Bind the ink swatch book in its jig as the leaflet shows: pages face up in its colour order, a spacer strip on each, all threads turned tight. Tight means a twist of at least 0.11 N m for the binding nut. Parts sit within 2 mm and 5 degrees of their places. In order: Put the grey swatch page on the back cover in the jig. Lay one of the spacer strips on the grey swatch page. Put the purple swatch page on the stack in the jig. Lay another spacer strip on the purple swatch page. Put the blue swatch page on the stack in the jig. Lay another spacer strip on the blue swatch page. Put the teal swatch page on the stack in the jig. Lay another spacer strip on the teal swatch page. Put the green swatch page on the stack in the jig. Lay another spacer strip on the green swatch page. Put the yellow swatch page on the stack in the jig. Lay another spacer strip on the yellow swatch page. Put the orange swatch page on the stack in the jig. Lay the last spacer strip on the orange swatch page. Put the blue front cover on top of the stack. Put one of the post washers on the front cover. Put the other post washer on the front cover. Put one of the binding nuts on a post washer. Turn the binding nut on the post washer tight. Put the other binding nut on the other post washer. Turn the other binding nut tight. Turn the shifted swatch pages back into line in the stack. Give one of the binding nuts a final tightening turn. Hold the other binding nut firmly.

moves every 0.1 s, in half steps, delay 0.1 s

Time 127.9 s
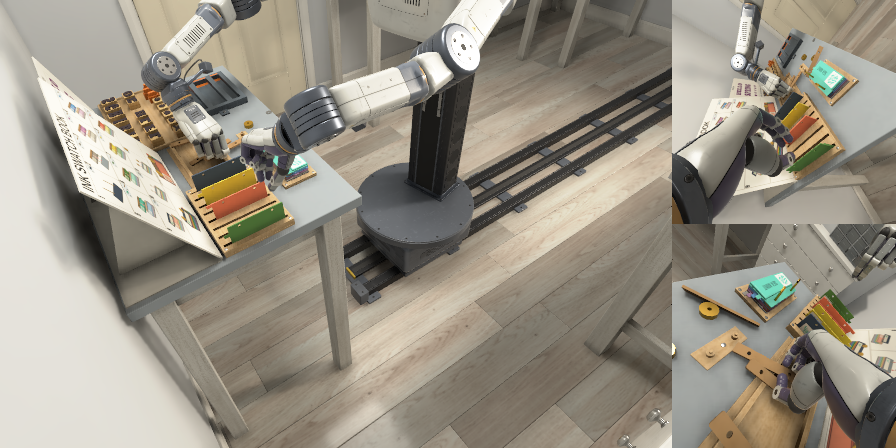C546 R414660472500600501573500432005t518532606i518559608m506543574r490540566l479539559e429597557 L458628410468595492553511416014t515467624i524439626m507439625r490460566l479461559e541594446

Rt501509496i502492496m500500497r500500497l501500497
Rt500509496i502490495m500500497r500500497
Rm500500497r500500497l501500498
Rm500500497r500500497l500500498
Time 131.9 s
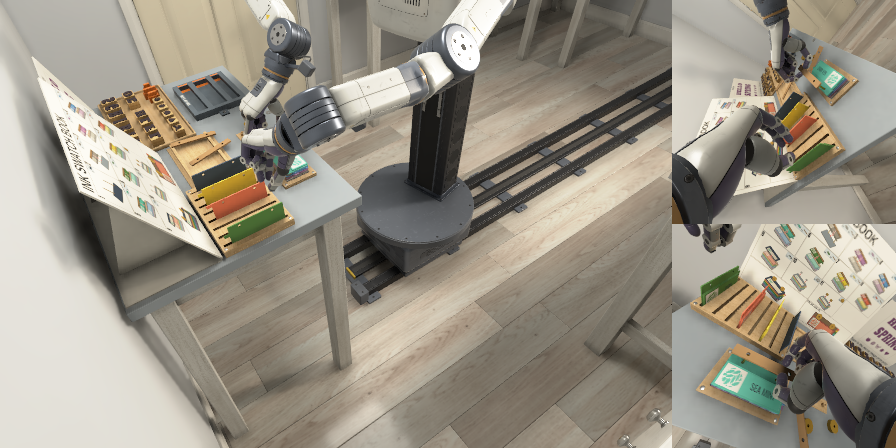C546 R449645464507599492415501447004t518533607i519559608m506545563r490542556l478542551e432566551 L458628410468595492553511416014t515467624i524439626m507439625r490460566l479461559e541594446

R498510501493504494500
R500508500
R500510500
R500508500
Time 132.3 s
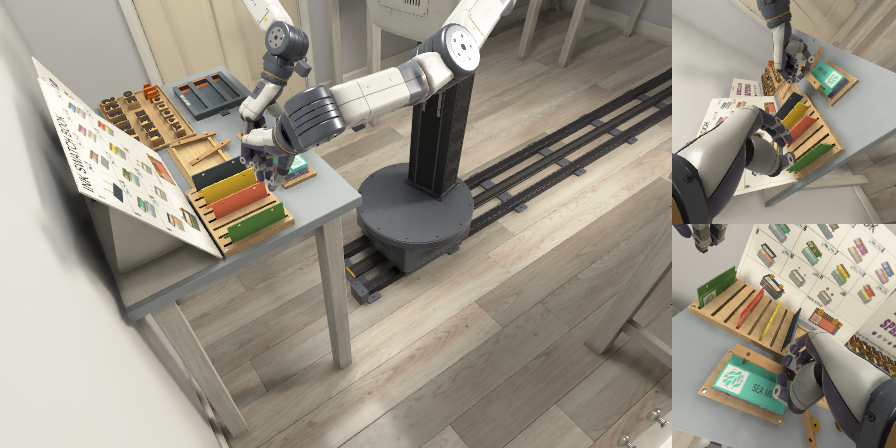C546 R449647464509599488414502448004t518533607i519559608m506545563r490542556l478542551e431568552 L458628410468595492553511416014t515467624i524439626m507439625r490460566l479461559e541594446

hold
hold
hold
R502508499
R502518499
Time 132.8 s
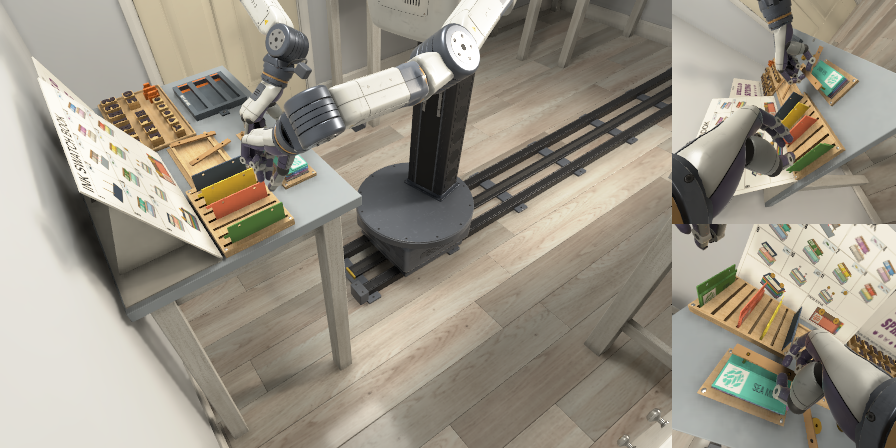C546 R449648464509599488414502448004t518533607i519559608m506545563r490542556l478542551e431569552 L458628410468595492553511416014t515467624i524439626m507439625r490460566l479461559e541594446

R500524500
R498520501e502508495
R500516500e504502494
hold
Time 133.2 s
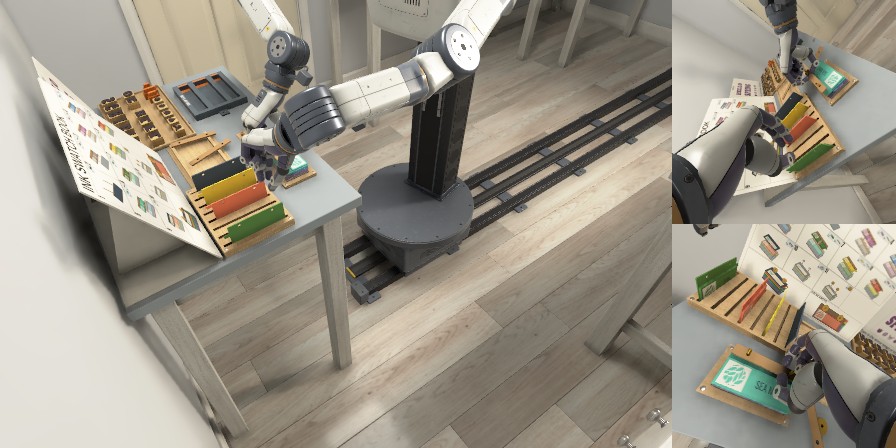C546 R449652464509599489414502448004t518533607i519559608m506545563r490542556l478542551e432571551 L458628410468595492553511416014t515467624i524439626m507439625r490460566l479461559e541594446

Rt501509495r500501499l500500499
hold
Rt501507496i501493496 L500504500t500499500i500502500m500501500
Rt500502499i500497499r500500501l500500501 L499528507499498498500i500501500
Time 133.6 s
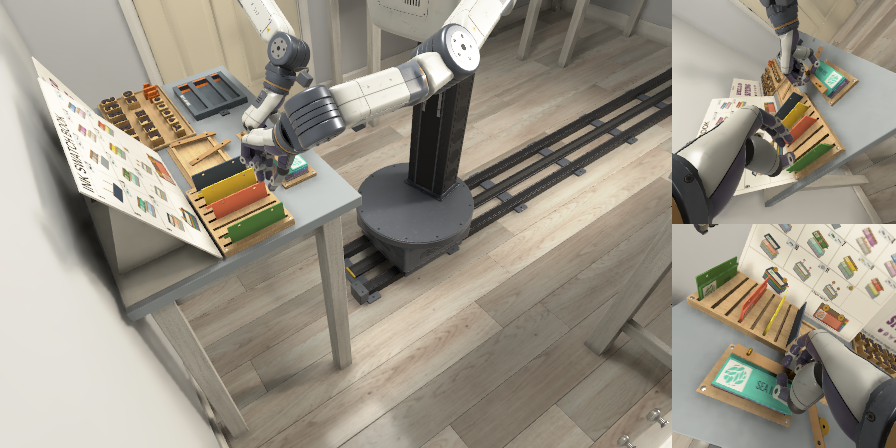C546 R449652464509599488414502448004t518533607i519559608m506545563r490543555l478542551e432571551 L458628410468595492553511416013t515467624i524439626m507439625r490460566l479461559e541594446

Rt500499500i500501500r500499501 L497552512499496498500
Rt500496501i500503500 L495562509
R500496500t500494501i500506500 L494554501
R498472501t499495500i499507500m500499505r500499504l501498502 L496532500
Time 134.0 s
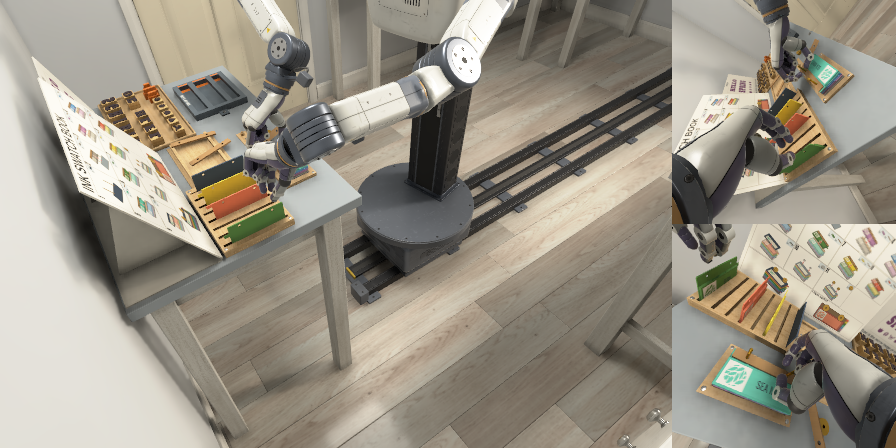C546 R449652464509599489414502448009t518529607i519562608m506545563r490542557l477542552e432570551 L458639411469595491555510417012t515467624i524440626m507440625r490460566l479461559e541600447

R497444503497496499500m500498507l501499502 L498512501
R497428517494480496500m500499508r500497504l501498505
R495430533489462494500m500500506r500499505e462468585
R489438543483450492500m500501504e457476608
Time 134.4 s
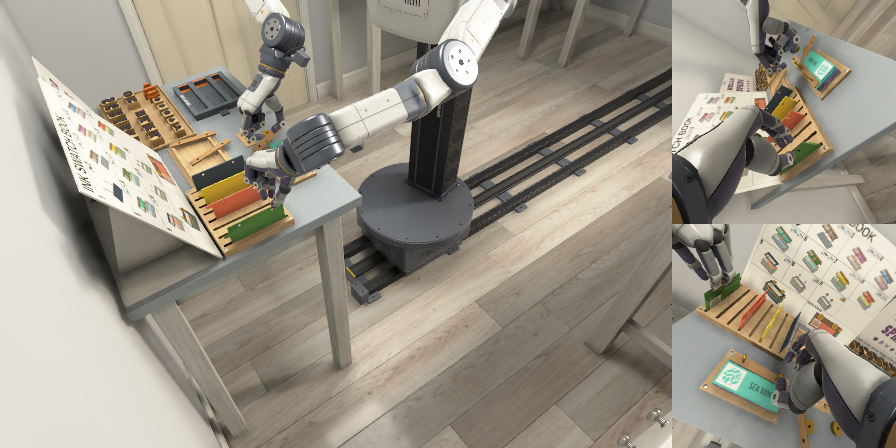C546 R449640467512598486422501438014t517526607i518567608m506543572r490540562l478539556e427565560 L457640411469595491555510417012t515467624i524440626m507440625r490460566l479461559e541601448

R486444546480442489500r500501503l500500502e460484619
R487448548482440489500m500500501r500500502
R487448548482440490500l501500502
R489452543482444490500r500500501
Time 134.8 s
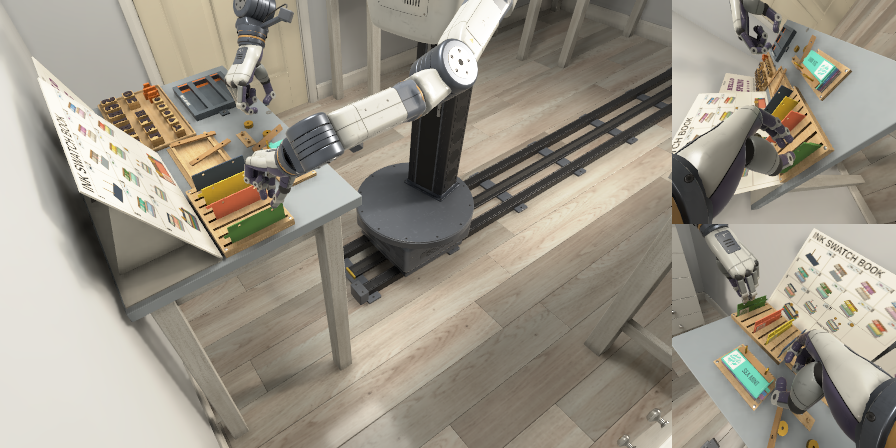C546 R447628476526595482453496412014t517526607i518567608m506543574r490540565l478539558e421562583 L457640412469595491555510417012t515467624i524440626m507440625r490460566l479461559e541601447

R489456538482450490500
R488456536483452492500e486552570
R488456536485450491500e485582559
R488462536485454491500e489584544
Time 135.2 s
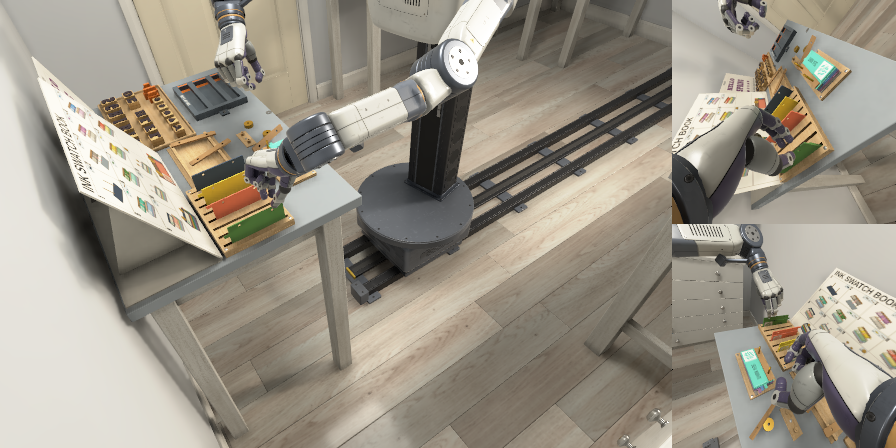C546 R445619484537591482485487402014t517526607i518567608m506543574r490540566l479539559e418571598 L457640411469595491555510417012t515467624i524440626m507440625r490460566l479461559e541601447

R492476521490472493500
hold
R502502499500498500500
hold
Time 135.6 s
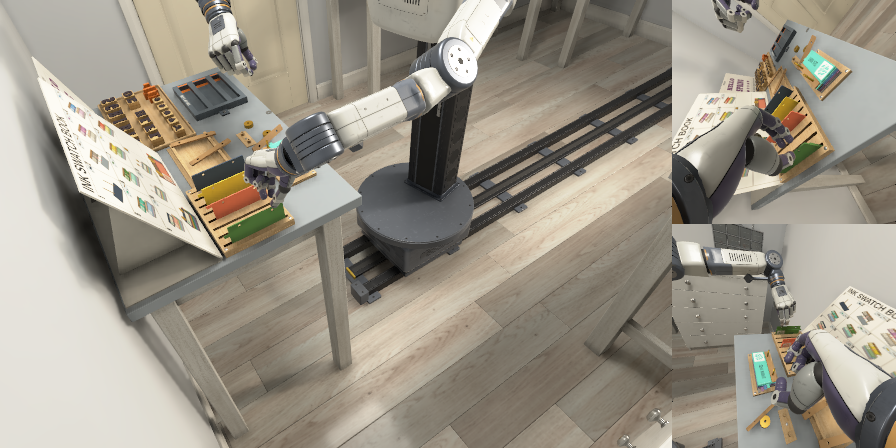C546 R444616487542589483497483402014t517526607i518567608m506543574r490540566l479539559e417577600 L457640412469595491555510417012t515467624i524440626m507440625r490460566l479461559e541600448

R500500500
hold
Rt501497506i499506508m499500507r500499502
Rt501485515i499519516m498508528r500499519l501498509
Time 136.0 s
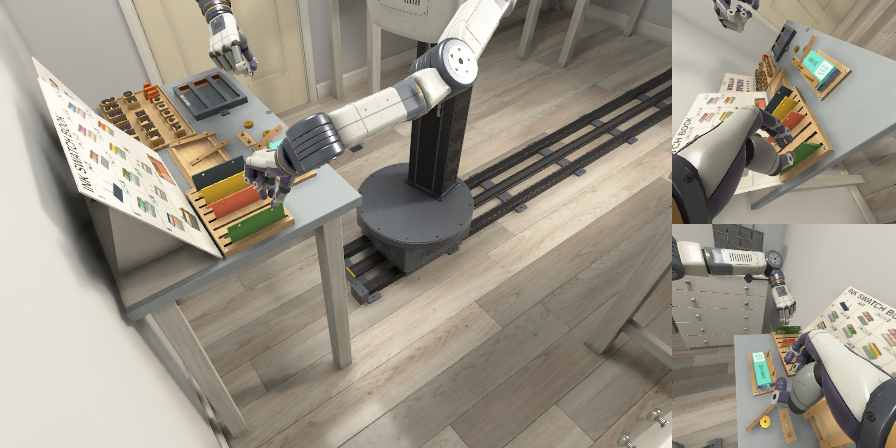C546 R444616487542589483497482402015t517526608i517569610m506543576r490540566l479539559e417577600 L457640412469595491555510417012t515467624i524440626m507440625r490460566l479461559e541600448

Rt502472516i501531515m498534545r498514543l500503531
Rt499468509i504530506m498556541r497551552l496531547
Rt497477502m499549521r497564534l491559535
Ri503507499m501530504r500544511l494554513
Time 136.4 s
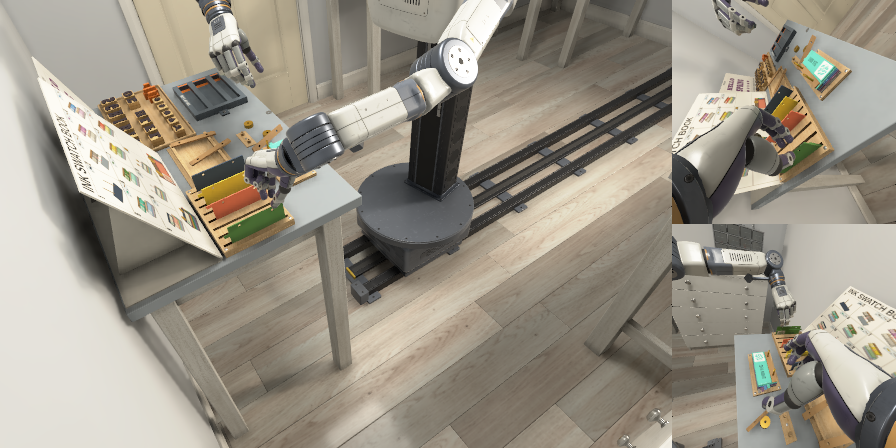C546 R444616487542589483497483402092t517492624i520604624m504593626r487583623l474568609e417577600 L457640412469595491555510417012t515467624i524440626m507440625r490460566l479461559e541600448

Rt498496499m500513500r501519499l497532495
Rr500509498l500515493
Rr500507499
Rt500509501i500492501m500491499r500493499l501495503 L500504500
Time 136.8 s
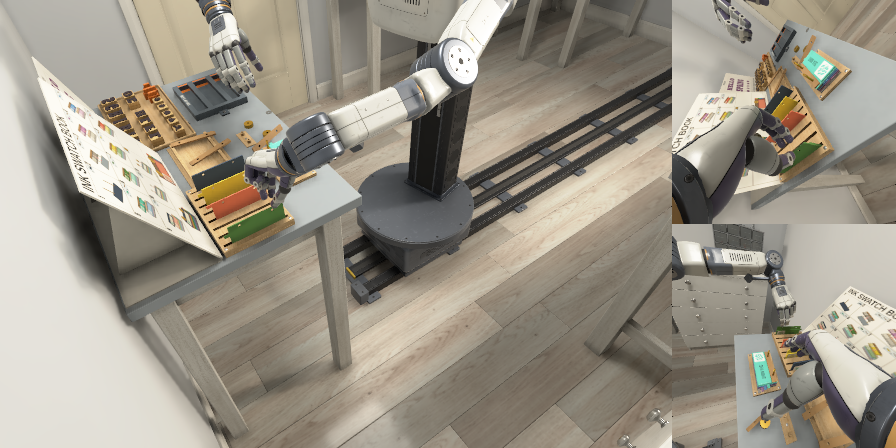C546 R444616487542589483497483402096t515488623i521606624m504606626r487605622l472603603e417577600 L457640411469595491555510417012t515467624i524440626m507440625r490460566l479461559e541600448

Ri500488501m500488499r500489500l500493504 L498516501
Rt500508501i500488501m500489500r500489500l500493504 L498528501
Rt500506500i500495500m500494500l500496502 L500532500498500501500
Rt500502500i500499500m500499500r500497500 L500526500
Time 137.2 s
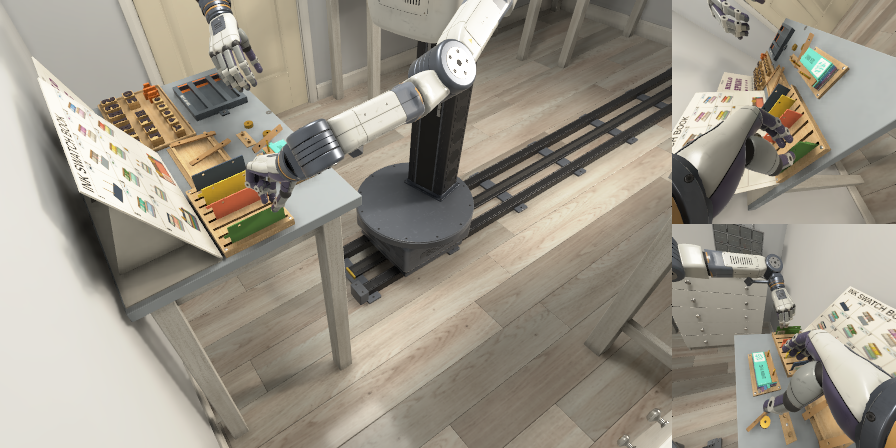C546 R444616487542589483497483402080t515498624i521593626m504593625r488593622l472595607e417577600 L457645412469595491555510417012t515467624i524440626m507440625r490460566l479461559e541602448

Rt500507501i500498500m500499500 L500514500
Rt500503500i500499500m500499500
Rt500509500i500496500m500497500
Rt500499500i500499500m500499500
Ri500501500 Lt500496500i500506500m500505500
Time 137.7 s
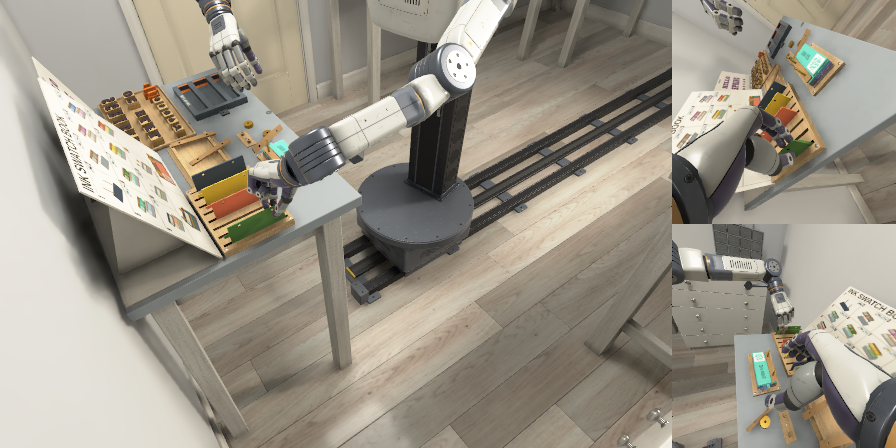C546 R444616487542589483497483402069t515506625i521590626m504591625r488592622l472593608e417577600 L457647412469595491555510417012t515467624i524440626m507440625r490460566l479461559e541603448

Rt500496500
Ri500501500 Lt500496500i500507499m500506499
Lt500496500i500506499m500506499
Lt500496500m500504500
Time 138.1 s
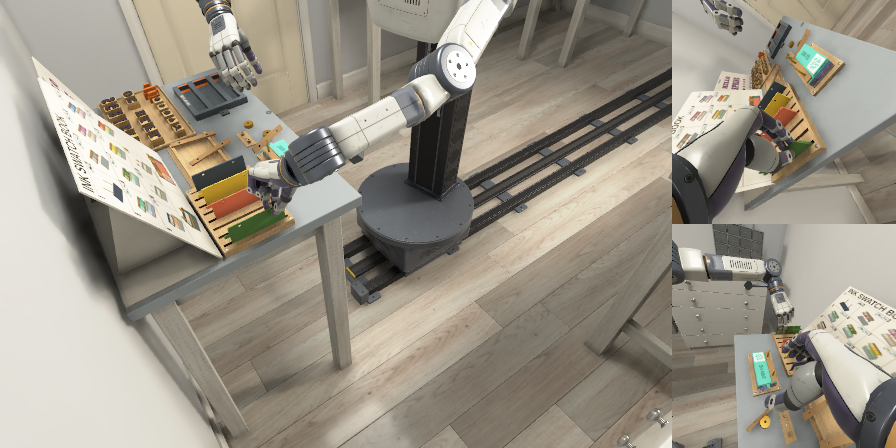C546 R444616487542589483497483402074t515502625i521591626m504591625r488592622l472593608e417577600 L457647412469595491555510417000t515462624i524447625m507447625r490460566l479461559e541603448

Lt500499500i499500500m499500500
Lt501493497i499502498m499502498r500500499l500500499
Lt501487495i498505498m499505497r500500497l500500497
Lt502485494i498507497m500507496
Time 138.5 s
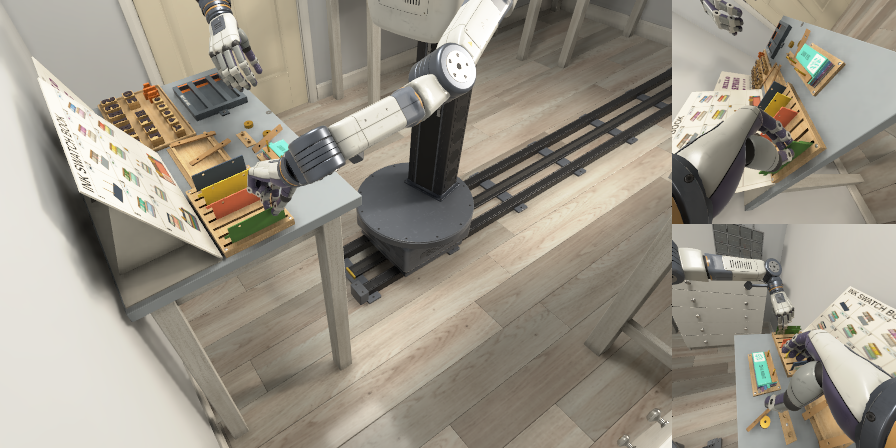C546 R444616487542589483497483402074t515502625i521591626m504591625r488592622l472593608e417577600 L457647412469595491555510417000t515460624i524448625m506447625r490460565l479461558e541603448

R501500488 L500490500t501487495r500500497l501500497
R509498452501498497500 L500462500t501487495r500500497l501499498
R517498416499498494500 L499434498r500500497l501499498e509474487
R522496398500498491500 L501422497r500500497l500500498
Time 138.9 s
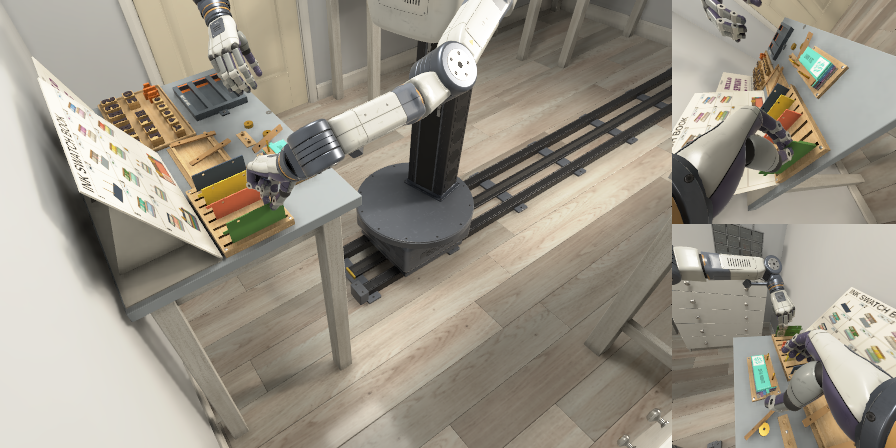C546 R446616478544588483498483402074t515502625i521591626m504591625r488592622l472593608e417577591 L457640412469595490554510417000t515460624i523449625m507448624r491460561l479460555e542601447

R518498408e511502414 L503426503506500499500
R511496447e509496443 L503430521521502502500r500500497l500500498
R503498483497500499500e503496483 L506444537536504501500
L510464550549504502500
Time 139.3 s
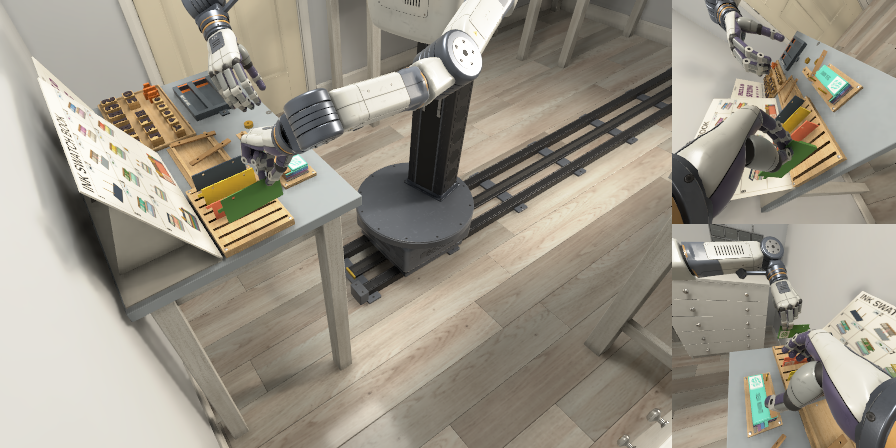C546 R449615466546587484498483401074t515502625i521591626m504591625r488592622l472593608e419578579 L458626415468595503553521418000t515460624i523448625m507448624r491460558l479460552e541595446

L510482555556506503500r499499499l500499499
L511496554558506502500
L510496557558506502500
L512496560560506501500r500498499l500499499
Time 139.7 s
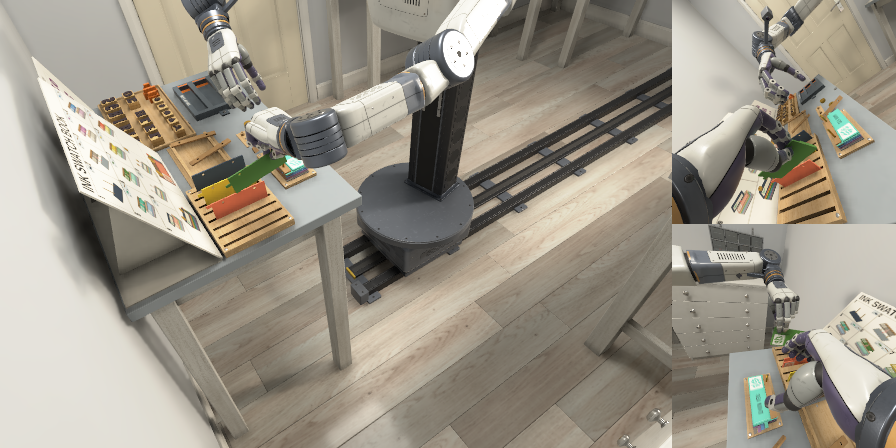C546 R448615466547587483498482402074t515502625i521591626m504591625r488592622l472593608e419578579 L460623428467585541550552431000t515460624i523448625m507448624r490459557l479459552e539598448

L512496560561506503500
L512496560559506504500
L511498559559506504500
L510498561559506504500
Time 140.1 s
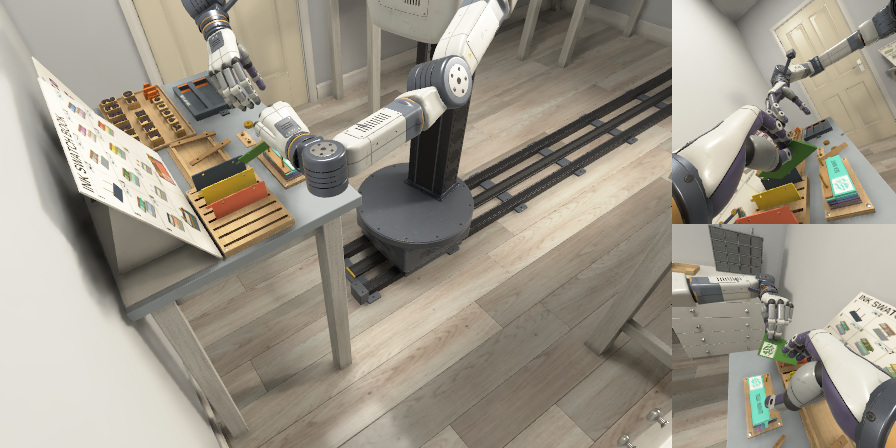C546 R448615466547587483498482402074t515502625i521591626m504591625r488592622l472593608e419578580 L462621442467560573545578456000t515460624i523448625m507448624r490458556l478458551e541613452

L511498563561506503500e521592537
L511498563561506503500e524592544
L510498555554506502500
L505500535531504501500
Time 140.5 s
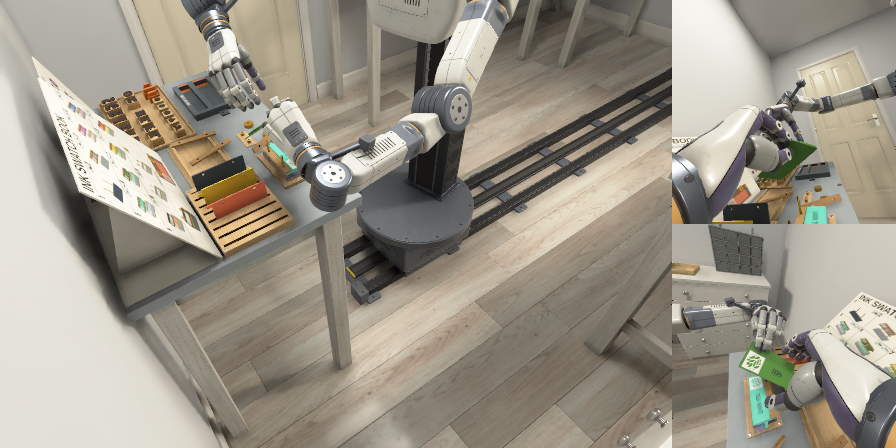C546 R448615466547587483498482402074t515502625i521591626m504591625r488592622l472593608e419578580 L464619453469529591542589485000t515460624i523448625m507448624r490458556l478458551e545627458

hold
hold
hold
R506520495493502494500
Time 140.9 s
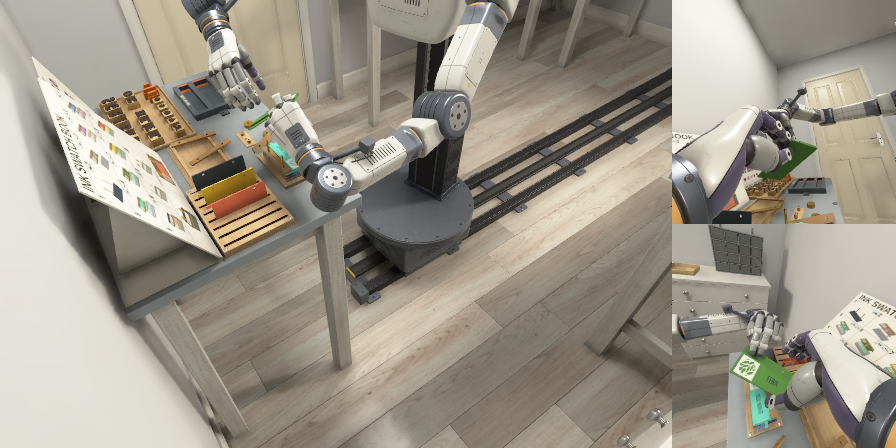C546 R448615466547587483498482402074t515502625i521591626m504591625r488592622l472593608e419578579 L464619456470521593542590493000t515460624i523448625m507448624r490458556l478458551e546633462

R512538492487502486500 L500500500
R516544491487502486500
R516534491492500493500
R517526490
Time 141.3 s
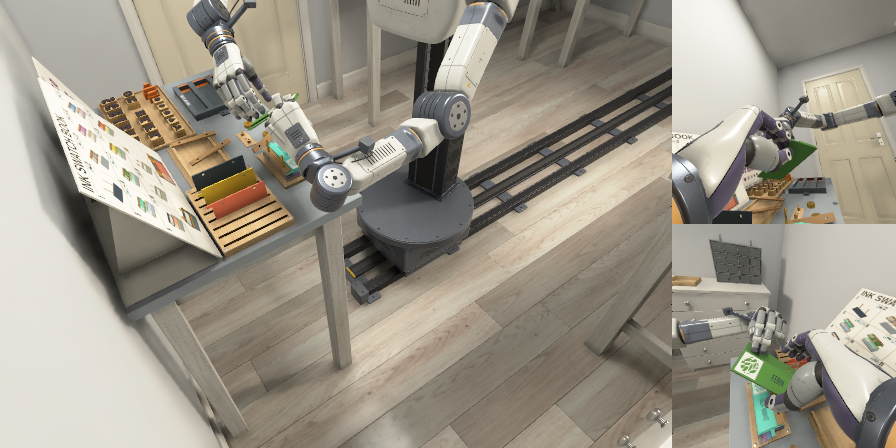C546 R451622464553582477495475403074t515502625i521591626m504591625r488592622l472593608e419586580 L464619457470521593542590493000t515460624i523448625m507448624r490458556l478458551e546633462

R516522493
R509514496
hold
hold
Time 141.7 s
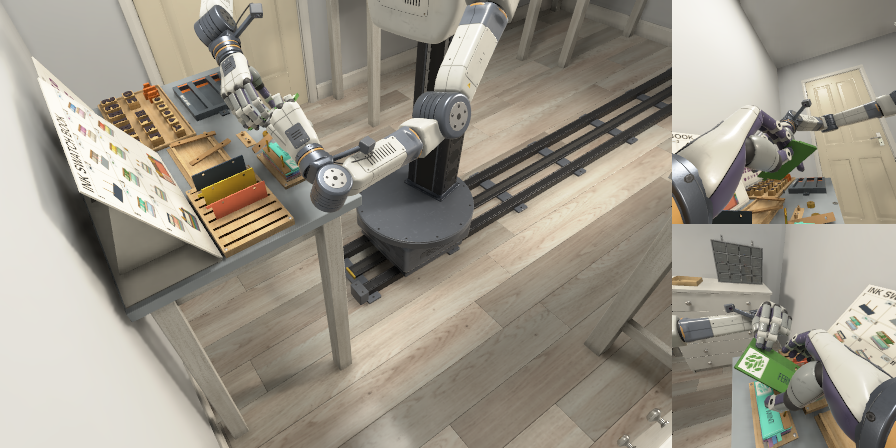C546 R453625463553582477496475403074t515502625i521591626m504591625r488592622l472593608e419588579 L464619456470521593542590493000t515460624i523448625m507448624r490458556l478458551e546633462

hold
Rt500505500i500495500m500494500r500494500l500495501
Rt500511500i500489500m500488500r500488500l500488501
Ri500489500m500488500r500488500l500488501
Rt500510500i500491500m500495500r500495500l500495500
